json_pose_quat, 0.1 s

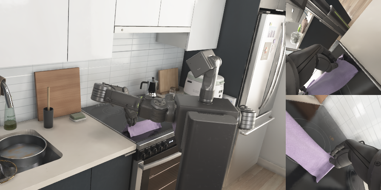R 564 177 983, 20 -5 -98, 72 69 11, 0, tips 13 36 102, 18 48 104, 3 48 105, -10 45 102, -23 46 92. L 411 340 984, 24 -4 -97, 69 71 14, 0, tips 13 -35 104, 18 -47 105, 3 -46 104, -11 -42 102, -24 -44 92. Camera -1170 345 1739, 94 -4 -33, 0 -99 11
{"right": {"position": [0.564, 0.177, 0.983], "rotation": [0.100, 0.396, 0.912, 0.017], "gripper": 0.000, "thumb": [0.013, 0.036, 0.102], "index": [0.018, 0.048, 0.104], "middle": [0.003, 0.048, 0.105], "ring": [-0.010, 0.045, 0.102], "little": [-0.023, 0.046, 0.092]}, "left": {"position": [0.411, 0.340, 0.984], "rotation": [0.118, 0.382, 0.916, 0.026], "gripper": 0.000, "thumb": [0.013, -0.035, 0.104], "index": [0.018, -0.047, 0.105], "middle": [0.003, -0.046, 0.104], "ring": [-0.011, -0.042, 0.102], "little": [-0.024, -0.044, 0.092]}}

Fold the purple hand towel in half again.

{"right": {"position": [0.569, 0.200, 1.006], "rotation": [0.120, 0.391, 0.910, 0.072], "thumb": [0.013, 0.039, 0.101], "index": [0.018, 0.045, 0.103], "middle": [0.003, 0.048, 0.104], "ring": [-0.010, 0.046, 0.102]}, "left": {"position": [0.413, 0.357, 1.005], "rotation": [0.165, 0.373, 0.907, 0.110], "thumb": [0.014, -0.042, 0.101], "index": [0.017, -0.041, 0.103], "middle": [0.003, -0.046, 0.105], "ring": [-0.010, -0.042, 0.102]}}
